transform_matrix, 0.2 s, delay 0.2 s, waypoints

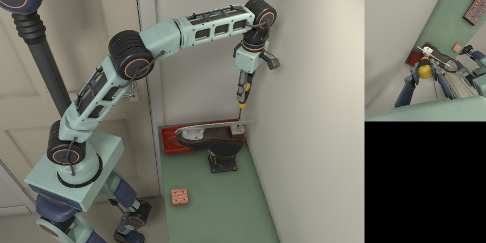R 479 365 1193, 1 0 -100, -27 -96 -1, 32. Base. Camera 539 -384 1891, -23 61 -76, 94 35 0
matrix: 0.964 -0.267 0.014 0.479 -0.267 -0.964 0.004 0.365 0.013 -0.008 -1.000 1.193; gripper: 0.032
base: 0.000 0.000 0.000

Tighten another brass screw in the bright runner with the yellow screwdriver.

matrix: 0.391 -0.920 0.013 0.478 -0.921 -0.391 0.007 0.365 -0.001 -0.015 -1.000 1.191; gripper: 0.000
